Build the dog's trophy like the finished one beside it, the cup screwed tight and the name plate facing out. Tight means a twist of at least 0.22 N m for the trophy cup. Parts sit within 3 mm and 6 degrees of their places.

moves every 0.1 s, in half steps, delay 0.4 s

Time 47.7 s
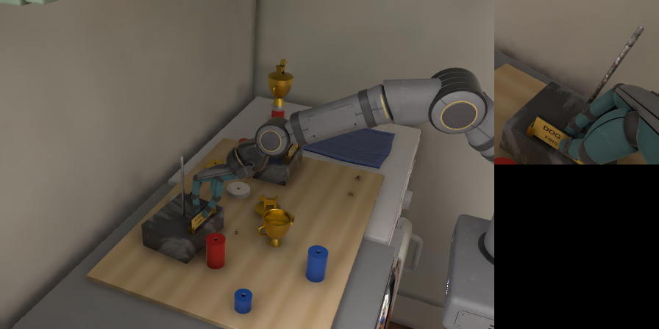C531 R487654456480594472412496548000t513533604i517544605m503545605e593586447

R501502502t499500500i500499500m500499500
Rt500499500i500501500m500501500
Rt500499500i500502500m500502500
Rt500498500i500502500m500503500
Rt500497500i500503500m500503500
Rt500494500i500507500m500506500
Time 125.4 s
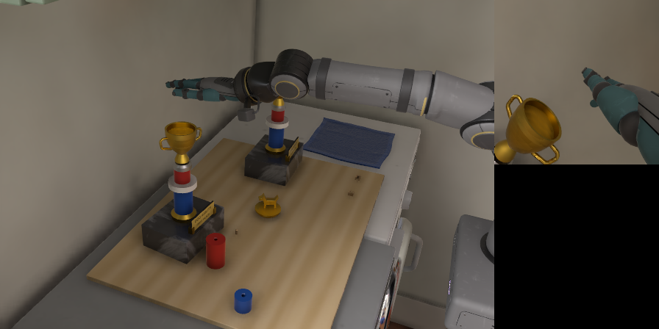C531 R486607465463590523424457549013t547588562i523621581m504604603e601582426

Rm500493499
Rm500494498
Rm500494498
hold
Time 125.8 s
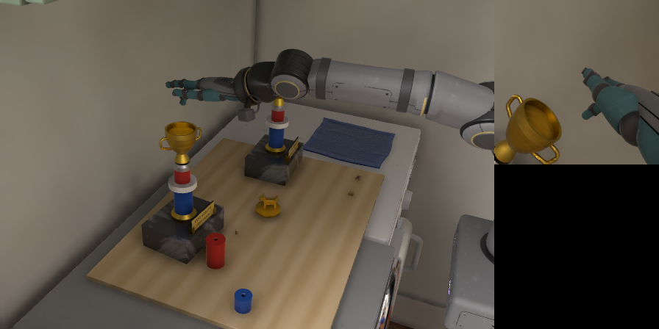C531 R486607465463590523424457549004t547587562i523621581m504587607e601582426

hold
R503522501501500502500
R503546501
R503568501503500501500
R504572498
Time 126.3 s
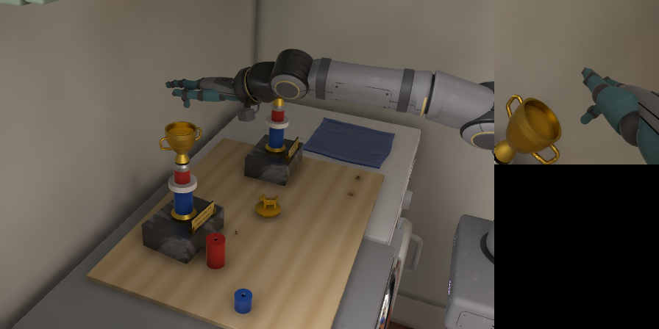C531 R486607465463590523424457549000t547587562i523621581m504579605e601582426

R513554498
R523532493
R535514485
R540504473
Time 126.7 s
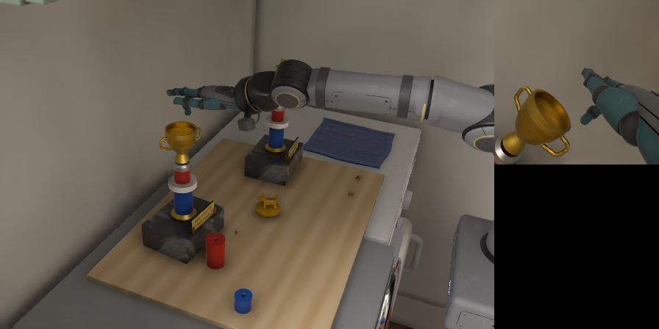C531 R486613465463590524424456548000t547588562i523621581m504579605e601584423

R541500457
R533500441
R516500429
R498500425m499497500
